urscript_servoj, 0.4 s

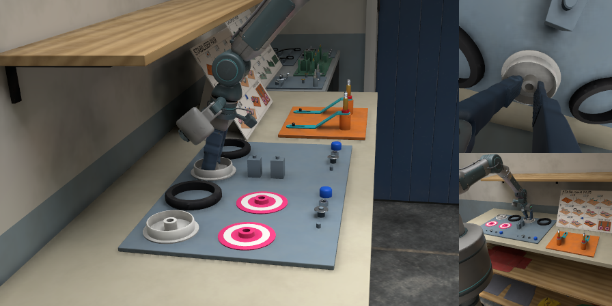R joints 22 70 68 1 27 -3, 724 -277 34, 25 -9 -96, 34 94 0, 24. Torso joints 320. Base. Camera 818 1022 536, -10 -93 -34, -99 13 -5
servoj([0.3842, 1.2224, 1.1810, 0.0243, 0.4635, -0.0557])
rq_move(186)
set_torso([0.320])
set_base([0.000, 0.000, 0.0000])

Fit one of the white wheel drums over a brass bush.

servoj([0.4984, 1.0778, 1.3864, 0.1056, 0.4064, -0.2413])
rq_move(255)
